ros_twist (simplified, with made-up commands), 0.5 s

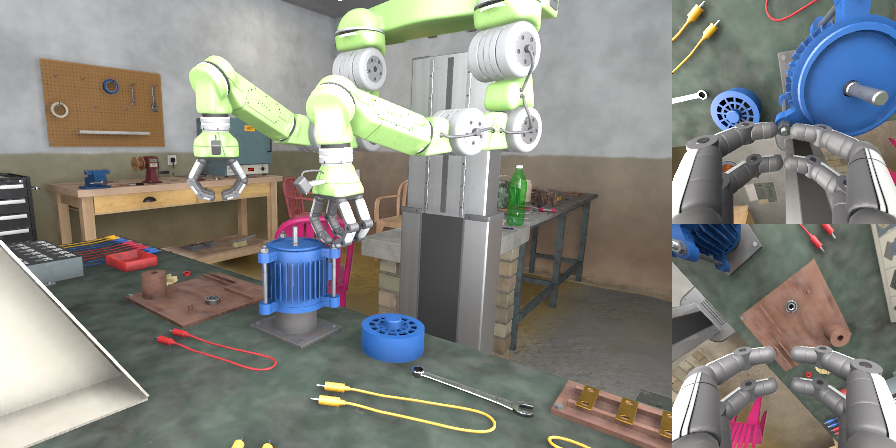R 523 -242 230, -5 -7 -100, 84 -55 0, 14, tips 19 -15 131, 18 15 130, -18 15 130, -18 -15 131. L 474 70 171, -9 1 -100, -16 -99 0, 12, tips 18 13 131, 18 -14 131, -18 -8 129, -18 8 129. Base. Camera 1076 573 356, -75 -64 -18, -65 76 1

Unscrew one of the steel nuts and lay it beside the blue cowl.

right_twist: {linear: {x: 0.000, y: 0.000, z: 0.000}, angular: {x: 0.00, y: 0.00, z: 0.00}}
right_gripper: {position: 0.014}
right_thumb: {thumb_x: 0.000, thumb_y: 0.000, thumb_z: 0.000}
right_index: {index_x: 0.000, index_y: 0.000, index_z: 0.000}
right_middle: {middle_x: 0.000, middle_y: 0.000, middle_z: 0.000}
right_ring: {ring_x: 0.000, ring_y: 0.000, ring_z: 0.000}
left_twist: {linear: {x: 0.024, y: 0.026, z: 0.001}, angular: {x: 0.00, y: 0.01, z: -2.18}}
left_gripper: {position: 0.015}
left_thumb: {thumb_x: 0.000, thumb_y: 0.003, thumb_z: 0.000}
left_index: {index_x: 0.000, index_y: 0.002, index_z: 0.000}
left_middle: {middle_x: 0.000, middle_y: -0.011, middle_z: 0.004}
left_ring: {ring_x: 0.000, ring_y: 0.012, ring_z: 0.003}
cmd_vel: {linear: {x: 0.000, y: 0.000}, angular: {z: 0.000}}
